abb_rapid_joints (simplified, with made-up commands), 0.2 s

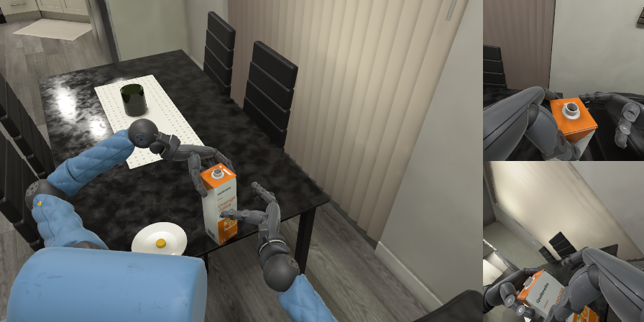R joints 98 -3 -82 91 -152 24 -43, 499 313 934, -36 92 -14, 93 36 -3, 96, tips 17 -12 122, 29 104 124, 6 106 124, -18 106 121. L joints -39 71 86 124 108 -63 46, 471 398 936, 16 -68 -71, -97 -23 0, 71, tips 17 -3 124, 27 -88 125, 6 -93 125, -13 -41 66. Torso joints 128. Camera 213 -240 1578, 35 68 -64, 89 -46 -1
T_ROB_R: MoveAbsJ [97.6,-3.2,-82.4,90.9,-151.8,24.0,-42.7], v10, fine, tool0;
T_ROB_R: g_MoveTo 96.0;
T_ROB_R: Set_thumb [16.9,-11.6,122.0];
T_ROB_R: Set_index [28.8,103.6,124.3];
T_ROB_R: Set_middle [5.6,106.2,124.2];
T_ROB_R: Set_ring [-17.9,106.2,120.8];
T_ROB_L: MoveAbsJ [-39.5,71.0,85.8,124.1,108.1,-63.5,46.2], v10, fine, tool0;
T_ROB_L: g_MoveTo 71.0;
T_ROB_L: Set_thumb [17.2,-2.8,123.7];
T_ROB_L: Set_index [27.3,-88.0,124.8];
T_ROB_L: Set_middle [5.6,-92.7,124.8];
T_ROB_L: Set_ring [-13.1,-40.6,66.2];
Set_torso [128.2];

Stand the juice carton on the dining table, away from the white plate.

T_ROB_R: g_MoveTo 95.5;
T_ROB_R: Set_thumb [16.7,-11.9,122.1];
T_ROB_R: Set_index [29.1,105.7,123.1];
T_ROB_R: Set_middle [5.6,106.8,123.9];
T_ROB_R: Set_ring [-18.2,105.6,120.9];
T_ROB_L: MoveAbsJ [-39.5,71.1,85.8,124.1,108.2,-63.5,46.2], v10, fine, tool0;
T_ROB_L: g_MoveTo 62.1;
T_ROB_L: Set_thumb [17.1,-7.8,123.7];
T_ROB_L: Set_index [27.3,-83.0,124.8];
T_ROB_L: Set_middle [5.6,-87.7,124.8];
T_ROB_L: Set_ring [-13.4,-40.9,66.0];
